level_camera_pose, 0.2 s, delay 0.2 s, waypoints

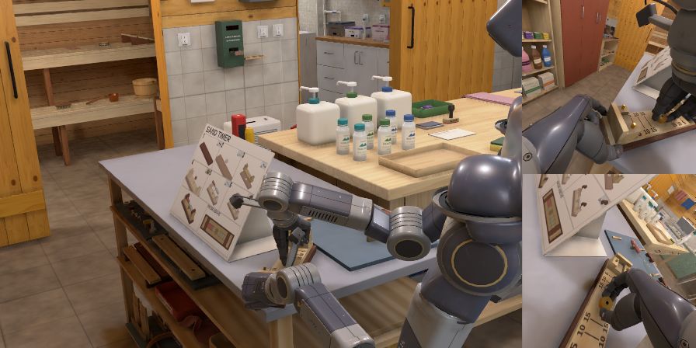R 30 644 1343, 0 100 0, 32 0 95, 18, tips 15 30 124, 24 62 125, 6 63 126, -10 43 56, -22 42 51. L -11 667 1222, 24 64 73, 95 0 -32, 35, tips 16 -12 124, 15 -79 125, 6 -45 63, -10 -43 56, -22 -42 51. Base. Camera 1494, -1 31 95, 100 5 0
R508661586500600500532500595018t500500500i500500500m500500500r500500500l500500500 L497667555524564573595500468035t500500500i500500500m500500500r500500500l500500500 B500500500

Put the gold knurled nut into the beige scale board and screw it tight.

R508661586500600500471500596027t499494500i500505500m500505500r500499500l501499501 L497667555524564572595500468020t500479497i502520497r500501500l501500500
